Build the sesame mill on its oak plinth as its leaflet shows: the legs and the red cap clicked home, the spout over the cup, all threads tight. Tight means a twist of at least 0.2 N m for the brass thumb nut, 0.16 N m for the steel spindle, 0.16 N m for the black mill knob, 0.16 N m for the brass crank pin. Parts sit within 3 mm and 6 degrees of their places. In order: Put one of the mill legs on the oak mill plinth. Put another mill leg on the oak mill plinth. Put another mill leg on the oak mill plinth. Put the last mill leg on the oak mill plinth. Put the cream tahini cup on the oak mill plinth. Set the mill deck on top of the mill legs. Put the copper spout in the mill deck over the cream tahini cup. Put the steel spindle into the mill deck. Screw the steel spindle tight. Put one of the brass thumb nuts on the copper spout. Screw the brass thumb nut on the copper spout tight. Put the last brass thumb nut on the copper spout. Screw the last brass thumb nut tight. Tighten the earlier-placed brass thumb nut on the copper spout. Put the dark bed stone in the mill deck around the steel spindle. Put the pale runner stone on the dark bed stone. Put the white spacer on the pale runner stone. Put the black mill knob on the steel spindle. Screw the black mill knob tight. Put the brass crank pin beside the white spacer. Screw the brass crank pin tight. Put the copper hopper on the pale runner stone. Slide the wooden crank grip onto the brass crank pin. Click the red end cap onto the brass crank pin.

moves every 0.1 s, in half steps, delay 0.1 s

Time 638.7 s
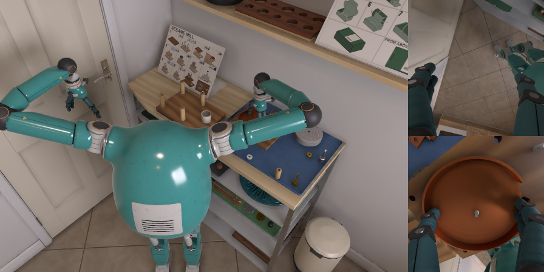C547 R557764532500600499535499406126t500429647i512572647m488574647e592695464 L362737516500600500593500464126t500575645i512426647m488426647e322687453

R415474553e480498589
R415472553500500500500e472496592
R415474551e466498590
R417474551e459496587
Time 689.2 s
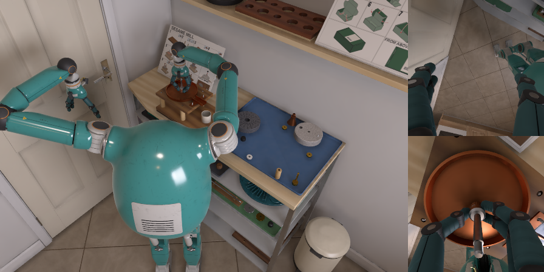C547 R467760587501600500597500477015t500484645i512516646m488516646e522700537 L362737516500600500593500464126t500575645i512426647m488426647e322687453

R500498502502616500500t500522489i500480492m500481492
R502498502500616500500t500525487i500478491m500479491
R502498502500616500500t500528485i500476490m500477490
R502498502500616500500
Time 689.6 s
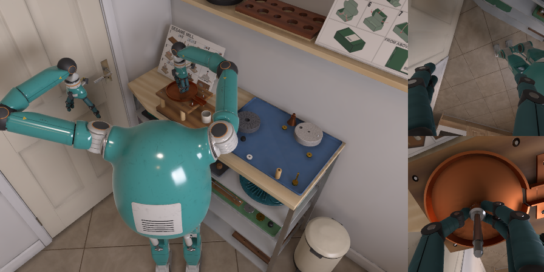C547 R467760587501600500547500412015t500484645i512516646m488516646e522698536 L362737516500600500593500464126t500575645i512426647m488426647e322687453

R502498502500598500500e496484496
R502498500500566500500
R502498500500542500500t500525487i500478490m500480491
R502498500500534500500t500523489i500481492m500482493
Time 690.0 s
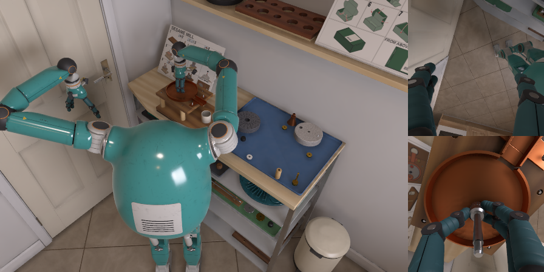C547 R467760587501600500480500402015t500484645i512516647m488515646e521695536 L362737516500600500593500464126t500575645i512426647m488426647e322687453

R502498500500534500500t500521490i500482493m500483494
R502498500500532500500t500524488i500480491m500481492
R502500500500532500500t500526486i500478490m500478490
R502500500500534500500t500528485i500477489
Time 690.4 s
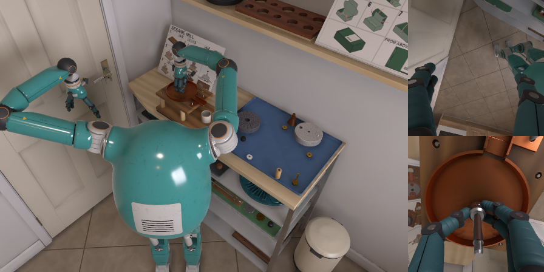C547 R467760587500600500457500410015t500484645i512516647m488515647e521695535 L362737516500600500593500464126t500575645i512426647m488426647e322687453

R502498498500530500500
R502498498500520500500
R502498498500514500500
R500498500500512500500
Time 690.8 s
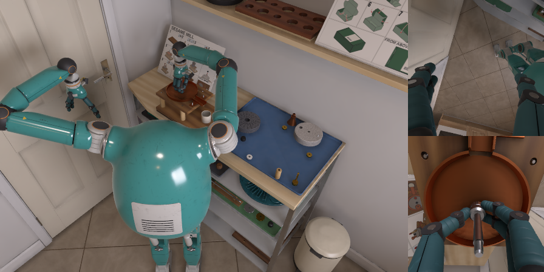C547 R468760587500600500440500420014t500484645i512516647m488515646e521694535 L362737517500600500593500464126t500575645i512426647m488426647e322687453

R500498500500512500500
R500500500500498500500
hold
hold
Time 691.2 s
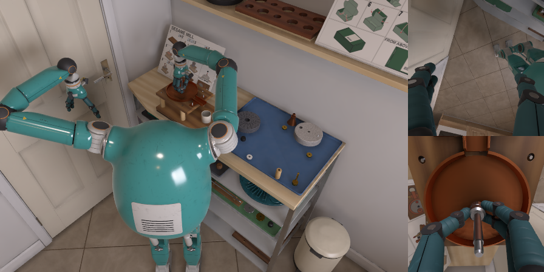C547 R468760587500600500437500423014t500484645i512516647m488515646e521694535 L362737516500600500593500464126t500575645i512426647m488426647e322687453

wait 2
R500498498t500521490i500482493m500484494
R500496498t500507497i500494498m500494498
R500494500t500499500i500501500m500501500
R500490500t500498500i500502500m500502500
R502480500t500497500i500503500m500503500
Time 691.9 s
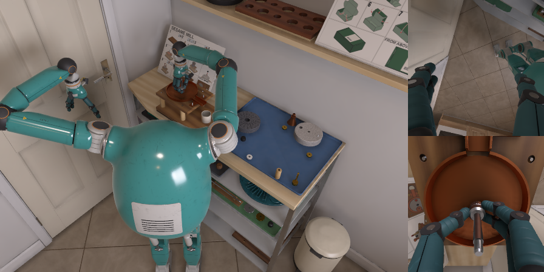C547 R468760587500600500438500422018t500482645i512517647m488516647e521694535 L362737517500600500593500464126t500575645i512426647m488426647e322687454

R502468500t500497500i500503500m500504500
R500446500t500494500i500506500m500507500
R500426500t500495500
R502414498m500504500
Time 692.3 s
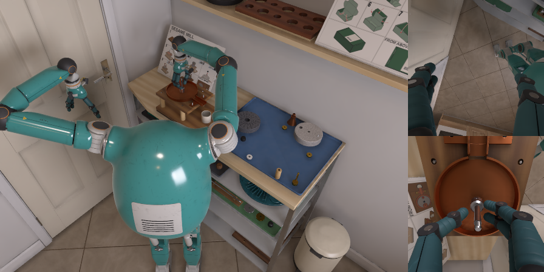C547 R468751587500600500437500422027t500477645i512522647m488521647e521691534 L362737516500600500593500464126t500575645i512426647m488426647e322687453

R510414495500496500500i500501499
R535434490500486500500
R563462482500476500500
R591496474500464500500
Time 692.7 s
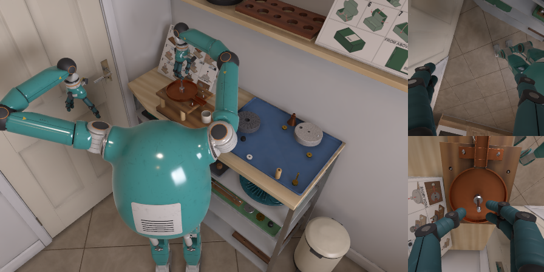C547 R473735585500600500443500418032t500475645i512524646m488524647e522684531 L362737516500600500593500464126t500575645i512426647m488426647e322687453

R608524469500458500500
R614540467500456500500
R614542467498456500500
R612542467498454500500
